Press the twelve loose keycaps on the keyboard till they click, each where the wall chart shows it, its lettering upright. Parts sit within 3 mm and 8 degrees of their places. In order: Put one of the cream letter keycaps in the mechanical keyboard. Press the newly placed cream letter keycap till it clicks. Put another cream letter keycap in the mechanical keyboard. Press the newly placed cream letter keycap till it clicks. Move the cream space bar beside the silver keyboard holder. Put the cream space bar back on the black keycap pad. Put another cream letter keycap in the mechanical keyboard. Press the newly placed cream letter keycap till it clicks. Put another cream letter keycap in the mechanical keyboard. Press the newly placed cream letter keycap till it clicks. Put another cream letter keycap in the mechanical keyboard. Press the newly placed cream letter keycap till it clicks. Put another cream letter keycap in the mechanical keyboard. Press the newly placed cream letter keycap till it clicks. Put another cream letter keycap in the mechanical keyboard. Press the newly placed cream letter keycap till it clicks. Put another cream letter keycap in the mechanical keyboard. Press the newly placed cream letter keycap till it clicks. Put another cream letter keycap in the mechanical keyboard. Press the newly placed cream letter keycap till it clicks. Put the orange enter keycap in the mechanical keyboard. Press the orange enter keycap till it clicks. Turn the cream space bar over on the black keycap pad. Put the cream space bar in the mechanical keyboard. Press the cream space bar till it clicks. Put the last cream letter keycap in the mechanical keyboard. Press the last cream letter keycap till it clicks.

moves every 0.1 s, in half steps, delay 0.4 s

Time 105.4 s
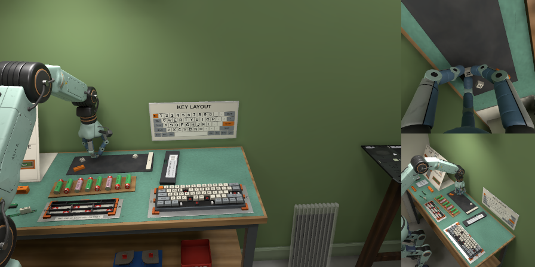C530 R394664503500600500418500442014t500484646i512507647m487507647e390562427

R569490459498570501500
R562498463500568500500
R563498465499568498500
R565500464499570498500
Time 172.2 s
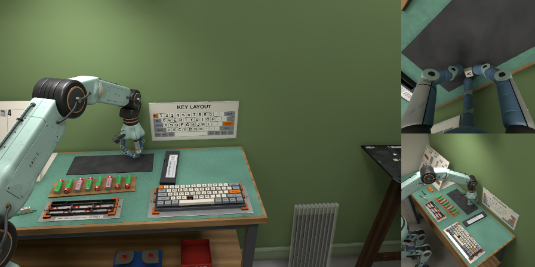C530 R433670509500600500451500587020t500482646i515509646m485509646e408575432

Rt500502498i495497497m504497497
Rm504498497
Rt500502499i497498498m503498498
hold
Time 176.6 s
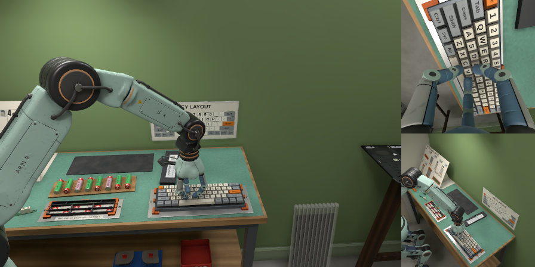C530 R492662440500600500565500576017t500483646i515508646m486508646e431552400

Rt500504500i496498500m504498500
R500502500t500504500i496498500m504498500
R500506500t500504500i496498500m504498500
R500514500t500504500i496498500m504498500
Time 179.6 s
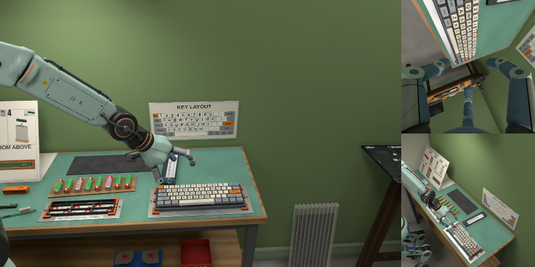C530 R483630433555576534540441570075t500455646i539523647m461523647e392528374

hold
hold
hold
hold
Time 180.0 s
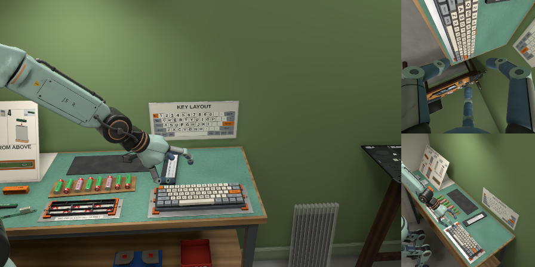C530 R482628432557574535537438570075t500455646i539523647m461523647e391528372

hold
hold
hold
hold
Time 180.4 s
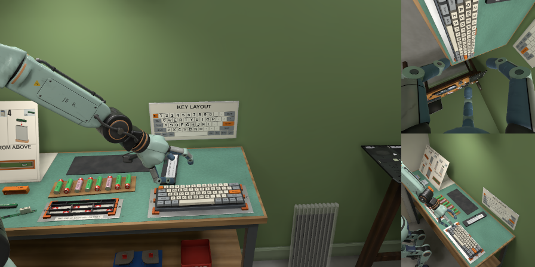C530 R483629432557574535537439570075t500455646i539523647m461523647e391528372

hold
hold
hold
hold
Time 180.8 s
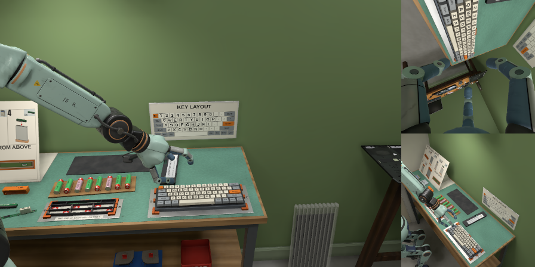C530 R482629432557574535537439570075t500455646i539523647m461523647e391528372

done
